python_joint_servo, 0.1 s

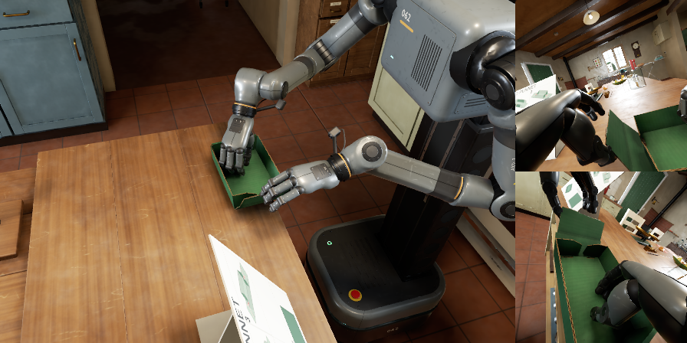R joints 19 30 -35 110 42 -66 1, 523 -47 18, -5 8 -100, 67 74 2, 23, tips 17 27 124, 25 67 125, 6 67 124, -14 67 121. L joints -20 18 -32 127 -43 -46 71, 489 143 93, 57 -17 -81, -80 -33 -50, 60, tips 16 -8 123, 27 -84 125, 6 -85 124, -16 -85 121. Torso joints 651. Base. Camera 733 749 799, -22 -68 -70, -96 27 3
right.servo_j([0.325, 0.528, -0.613, 1.926, 0.735, -1.156, 0.010])
right.gripper.move(0.023)
right.move_thumb(0.017, 0.027, 0.124)
right.move_index(0.025, 0.067, 0.125)
right.move_middle(0.006, 0.067, 0.124)
right.move_ring(-0.014, 0.067, 0.121)
left.servo_j([-0.346, 0.309, -0.566, 2.209, -0.757, -0.808, 1.248])
left.gripper.move(0.060)
left.move_thumb(0.016, -0.008, 0.123)
left.move_index(0.027, -0.084, 0.125)
left.move_middle(0.006, -0.085, 0.124)
left.move_ring(-0.016, -0.085, 0.121)
torso.move(0.651)
base.move(0.000, 0.000, 0.000)

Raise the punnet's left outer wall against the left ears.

right.servo_j([0.315, 0.527, -0.621, 1.893, 0.748, -1.156, 0.000])
right.gripper.move(0.029)
right.move_thumb(0.015, 0.020, 0.124)
right.move_middle(0.006, 0.064, 0.126)
right.move_ring(-0.014, 0.068, 0.122)
left.servo_j([-0.216, 0.277, -0.599, 2.231, -0.590, -1.038, 1.112])
left.gripper.move(0.059)
left.move_thumb(0.017, -0.009, 0.124)
left.move_index(0.027, -0.085, 0.125)
torso.move(0.650)
